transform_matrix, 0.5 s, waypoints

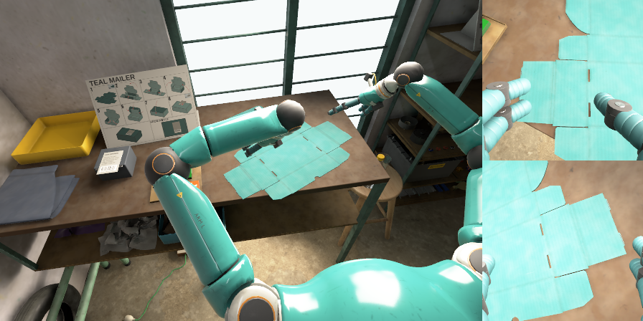R 697 -209 989, 47 35 -81, 22 -93 -28, 126, tips 0 -75 146, 12 74 147, -12 74 147. L 562 144 1006, 51 24 -82, 43 -91 -1, 60, tips 0 39 145, 12 -38 146, -12 -38 146. Base. Camera -26 225 1562, 69 -2 -72, -11 -99 -7
right matrix: 0.856 0.219 0.469 0.697 0.046 -0.934 0.353 -0.209 0.516 -0.281 -0.809 0.989; gripper: 0.126; thumb: 0.000 -0.075 0.146; index: 0.012 0.074 0.147; middle: -0.012 0.074 0.147
left matrix: 0.747 0.425 0.511 0.562 0.348 -0.905 0.245 0.144 0.566 -0.005 -0.824 1.006; gripper: 0.060; thumb: 0.000 0.039 0.145; index: 0.012 -0.038 0.146; middle: -0.012 -0.038 0.146
base: 0.000 0.000 0.000

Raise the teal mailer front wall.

right matrix: 0.774 0.376 0.509 0.710 0.265 -0.923 0.279 -0.191 0.575 -0.081 -0.814 1.005
left matrix: 0.747 0.425 0.512 0.562 0.348 -0.905 0.244 0.144 0.567 -0.005 -0.824 1.007
